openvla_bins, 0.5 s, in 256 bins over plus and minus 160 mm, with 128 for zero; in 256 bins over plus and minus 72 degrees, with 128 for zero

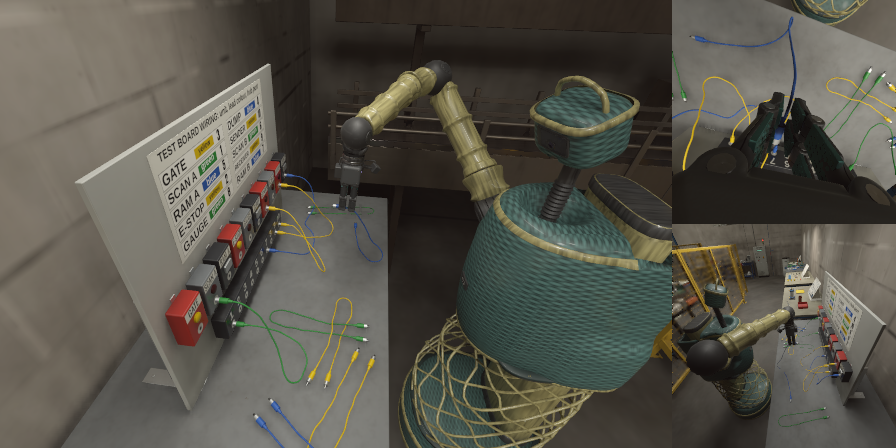R 36 -64 1034, -9 80 59, -12 58 -80, 12. Base. Camera 831, 2 -81 -58

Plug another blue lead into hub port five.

77 231 111 128 128 128 0 128 128 128
